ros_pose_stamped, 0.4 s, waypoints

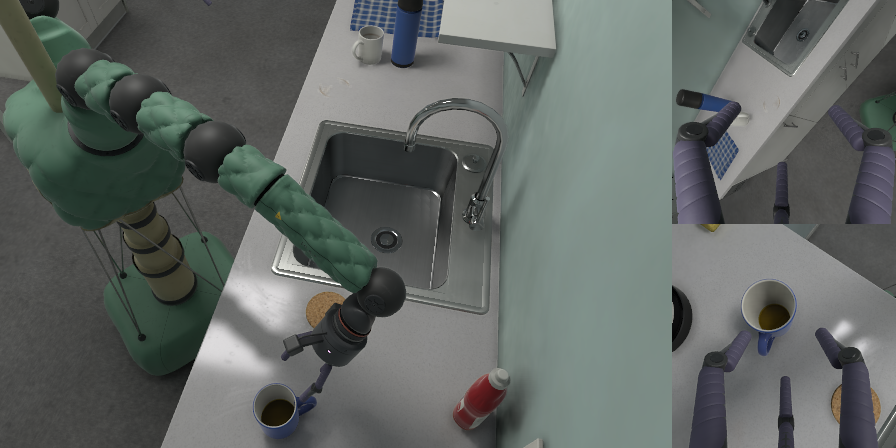R 69 -842 289, -56 11 -82, -24 93 29, 81. L 455 34 490, 31 -67 -68, -95 -26 -18, 102. Camera -70 -1102 1162, 36 46 -81, 79 -61 1
right_pose: {position: {x: 0.0691, y: -0.8421, z: 0.2886}, orientation: {x: 0.158, y: -0.941, z: -0.107, w: 0.281}}
right_gripper: {position: 0.0809}
left_pose: {position: {x: 0.4554, y: 0.0340, z: 0.4900}, orientation: {x: 0.706, y: -0.583, z: 0.364, w: 0.171}}
left_gripper: {position: 0.1020}

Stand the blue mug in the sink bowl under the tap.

right_pose: {position: {x: 0.0606, y: -0.8485, z: 0.2181}, orientation: {x: 0.174, y: -0.938, z: -0.100, w: 0.284}}
right_gripper: {position: 0.0869}
left_pose: {position: {x: 0.4554, y: 0.0339, z: 0.4900}, orientation: {x: 0.706, y: -0.583, z: 0.364, w: 0.171}}
